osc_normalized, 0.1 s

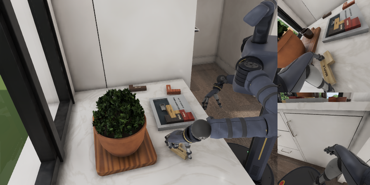R 236 -73 712, -33 49 -81, 83 56 -1, 96, tips 15 -12 123, 21 106 124, 4 106 125, -13 107 122, -28 104 102. L 282 591 916, 0 0 -100, -94 35 0, 96, tips 15 11 123, 24 -105 125, 6 -106 125, -10 -41 61, -22 -40 54. Base. Camera 100 1248 1649, 41 -74 -53, -89 -46 -6

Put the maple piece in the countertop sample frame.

[0.000, 0.000, 0.000, 0.000, 0.000, 0.000, -1.00, 0.000, 0.000, 0.000, 0.000, 0.000, 0.000, 0.000, 0.000, 0.000, 0.000, 0.000, 0.000, 0.000, 0.000, 0.000, 0.000, 0.001, 0.018, 0.000, 0.000, 0.000, -1.00, 0.000, 0.000, 0.000, 0.000, 0.000, 0.000, 0.000, 0.000, 0.000, 0.000, -0.014, 0.016, -0.005, -0.003, 0.013, 0.000, 0.000, 0.000]
